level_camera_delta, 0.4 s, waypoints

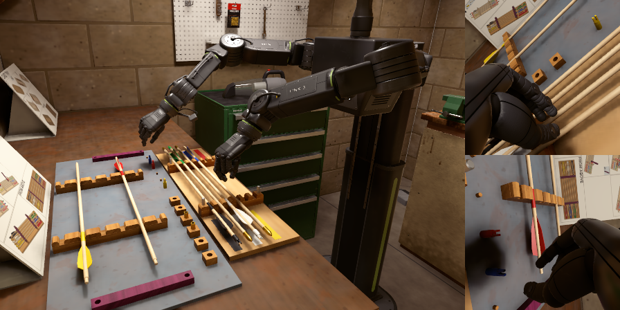R -272 359 1035, -41 87 28, -56 0 -83, 11, tips 13 23 105, 13 56 106, 5 37 62, -8 34 55, -18 33 50. L -8 363 786, 0 100 1, 90 0 43, 8, tips 13 -27 105, 20 -46 106, 5 -50 105, -8 -34 56, -18 -33 50. Base. Camera 445, 0 36 93, 100 -1 0

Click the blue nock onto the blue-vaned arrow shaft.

R500510500500500500499t500500500i500500500m500500500r500500499l501500499 L500500500500500500492t500492500i500504500m500508500r500500500l500500500 B500500500
